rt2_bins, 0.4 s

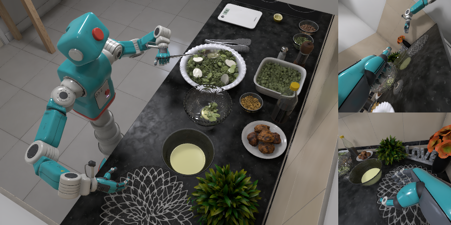R 384 -284 1101, 0 86 -50, 97 -13 -23, 41, tips 10 6 82, 14 56 82, 3 56 82, -8 56 81, -18 58 72. L 248 215 1057, 24 -51 -82, -48 67 -56, 0, tips 36 -66 51, 15 -31 37, 3 -30 35, -8 -28 32, -20 -28 31. Camera 719 -502 1936, -31 49 -82, 88 48 -4

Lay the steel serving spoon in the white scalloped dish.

0 128 128 128 128 128 128 89 128 128 128 128 128 128 128 128 128 128 128 128 128 128 128 120 158 80 136 118 112 255 128 128 128 128 128 128 128 128 128 128 128 128 128 128 128
